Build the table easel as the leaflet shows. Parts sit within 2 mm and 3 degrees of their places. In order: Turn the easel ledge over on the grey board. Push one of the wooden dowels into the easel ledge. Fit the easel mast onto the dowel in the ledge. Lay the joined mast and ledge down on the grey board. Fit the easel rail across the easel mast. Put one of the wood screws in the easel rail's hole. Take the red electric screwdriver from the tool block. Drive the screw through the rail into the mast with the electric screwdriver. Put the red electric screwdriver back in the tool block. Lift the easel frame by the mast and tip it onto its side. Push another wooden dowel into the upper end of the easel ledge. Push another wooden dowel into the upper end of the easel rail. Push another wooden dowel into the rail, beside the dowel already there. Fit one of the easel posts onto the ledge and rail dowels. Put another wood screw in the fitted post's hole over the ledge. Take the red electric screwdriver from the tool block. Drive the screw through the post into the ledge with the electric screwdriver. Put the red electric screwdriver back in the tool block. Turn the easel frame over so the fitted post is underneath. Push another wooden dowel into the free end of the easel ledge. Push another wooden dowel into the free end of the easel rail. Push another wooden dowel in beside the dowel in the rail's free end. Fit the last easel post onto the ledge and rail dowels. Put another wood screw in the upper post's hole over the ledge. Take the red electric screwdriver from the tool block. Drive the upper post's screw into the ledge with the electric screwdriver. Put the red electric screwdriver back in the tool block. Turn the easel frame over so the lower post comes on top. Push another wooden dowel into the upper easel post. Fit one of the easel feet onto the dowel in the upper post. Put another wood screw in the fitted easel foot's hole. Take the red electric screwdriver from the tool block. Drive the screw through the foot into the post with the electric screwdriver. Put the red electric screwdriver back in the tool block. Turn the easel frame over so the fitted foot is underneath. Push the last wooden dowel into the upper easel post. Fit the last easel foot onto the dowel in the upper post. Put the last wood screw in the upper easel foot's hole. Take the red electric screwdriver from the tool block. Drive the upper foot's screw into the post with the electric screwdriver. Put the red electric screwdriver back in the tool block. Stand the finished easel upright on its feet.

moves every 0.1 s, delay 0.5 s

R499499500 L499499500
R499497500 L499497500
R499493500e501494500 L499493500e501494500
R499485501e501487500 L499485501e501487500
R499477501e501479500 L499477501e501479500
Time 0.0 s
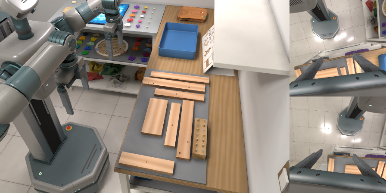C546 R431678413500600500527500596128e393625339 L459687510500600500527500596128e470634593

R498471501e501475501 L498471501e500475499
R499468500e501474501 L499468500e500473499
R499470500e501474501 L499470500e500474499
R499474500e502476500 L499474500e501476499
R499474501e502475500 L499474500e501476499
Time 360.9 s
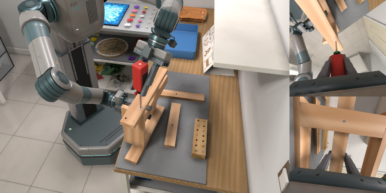C546 R503718432592500460500400500050e412654411 L490658404463582456576500435042e521619517

L498519501
L498519501
L498519501
hold
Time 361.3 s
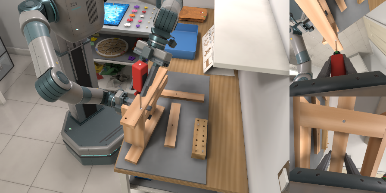C546 R503718432592500460500400500050e412655411 L490658404463582456576500435042e521619517

L499520501
hold
hold
hold
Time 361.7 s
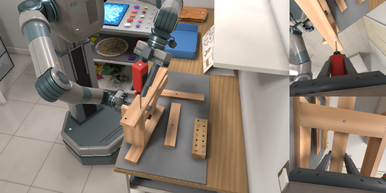C546 R503718432592500460500400500050e412654411 L490658404463582456576500435042e521619517

L498519501
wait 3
L499498502501501500500
L501478505500500500500
L513470520501498500500
L526468538501495499500
L536481555502494498500
L540493561502495499500
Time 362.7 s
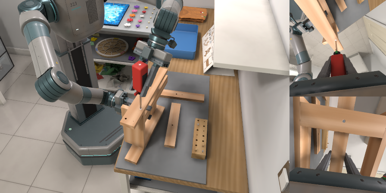C546 R503718432592500460500400500050e412655411 L490658404463582456576500435042e521619517

L539501562503496499500
L537505562503496499500
L534506563502495499500
L533507564502495499500
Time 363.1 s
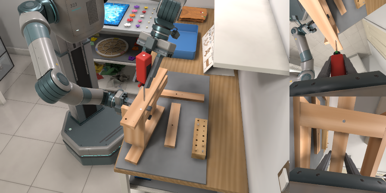C546 R504718431592500460500400500050e412654411 L497650413466583456579499439042e529614526

L532508565502495500500
L531509565502495500500
L530510564502495499500
L529510565502495499500
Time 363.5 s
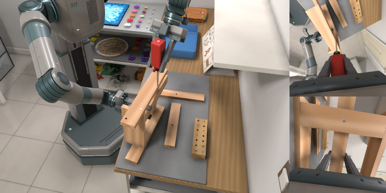C546 R504718432592501460500400500050e412654411 L510652434470584456582500443042e543614546

L528511565502495499500
L528511566501495499500
L527511566501494499500
L526512566501494499500
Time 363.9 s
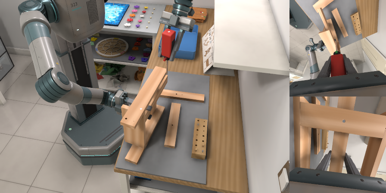C546 R504718432592501460501400500050e411654411 L521655455473585455586500449042e552616568

L524512565501494499500
L524512565501494499500
L524512565501494499500
L523512565501493499500
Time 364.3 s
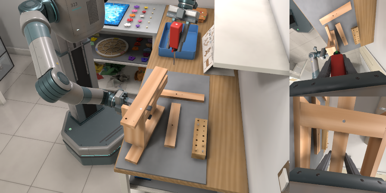C546 R504718432592501460500400500050e411654411 L530659477477586454589499454042e556620591

L523513565501493499500
L523513565501493499500
L523513565501493499500
L522513565501492499500
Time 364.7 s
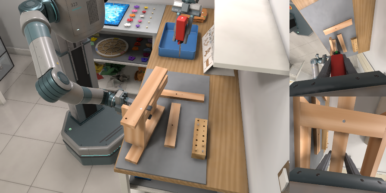C546 R504718432592501460500400500050e412654411 L539664500482586453592499461042e555624615

L522513564501492499500
L522512564501492498500
L523513564501492499500
L523513564500491498500
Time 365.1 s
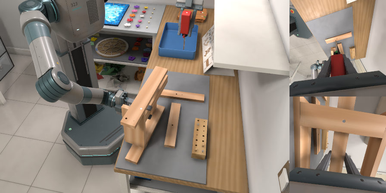C546 R504718432592500460500400500050e412654411 L547669522487587452595498469042e548628637

L523513564500490499500
L523513564500490498500
L524513564500490499500e464504538
L525513564500490499500e465505534
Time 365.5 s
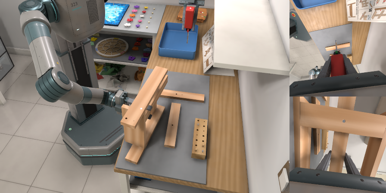C546 R504718432592500460500400500050e412654411 L556674545493587452598497479042e537631658

L526512564500489499500e466505530
L526512563500488498500e468503527
L527512563500488498500e470502524
L528513563500488498500e473502520
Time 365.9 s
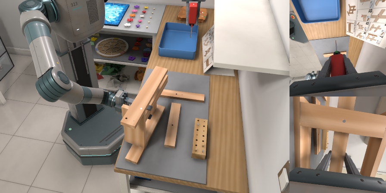C546 R504718432592501460500400500050e412654411 L564680567499587451599495490042e523633674

L530513563500487499500e476501516
L531512562499486499500e480501513
L532512561499485499500e484502510
Re501500501 L533512560499485498500e488503507
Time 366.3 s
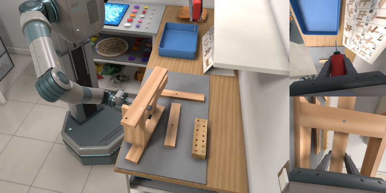C546 R504718432592500460500400500050e411655411 L573685589507587451600494504042e510634684

L535512559499484498500e493503504
L537511558499484499500e498502501
L539511558499483499500e503503498
L541510557499482499500
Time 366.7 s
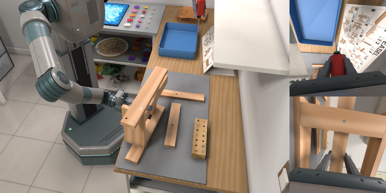C546 R504718432592500460500400500050e411655411 L584690610515586451598494520042e502635689

L544510555499481499500
L546509553499480499500
L548509551499478499500e523501486
L550509549498477499500e526502483
